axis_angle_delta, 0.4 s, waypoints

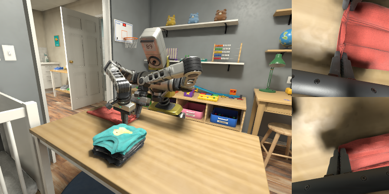R 459 30 800, -16 -8 -98, -1 -100 8, 4. L 346 27 801, 26 -9 -96, -3 -100 8, 4. Base. Camera 1019 515 1143, -82 -52 -26, -54 84 2

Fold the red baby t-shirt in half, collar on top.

right position: 0.1 2.0 3.5; rotation: 1.00 0.00 0.00 1.4; gripper: 0.5
left position: 0.0 2.1 3.5; rotation: 1.00 -0.05 -0.01 1.3; gripper: 0.5
base: 0.0 0.0 0.0
